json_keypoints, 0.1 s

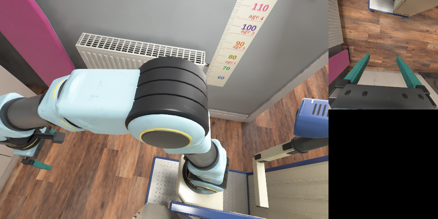R 669 -93 972, 5 7 -100, -6 100 6, 80. Camera 317 -35 1532, 4 -45 -89, -99 -17 4
{"arm": {"points": [662.7, -101.0, 1091.5, 671.7, -142.8, 968.7, 665.3, -43.2, 975.0]}}

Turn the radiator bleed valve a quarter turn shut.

{"arm": {"points": [626.0, -149.6, 1086.8, 641.1, -184.4, 962.5, 630.1, -85.7, 973.7]}}
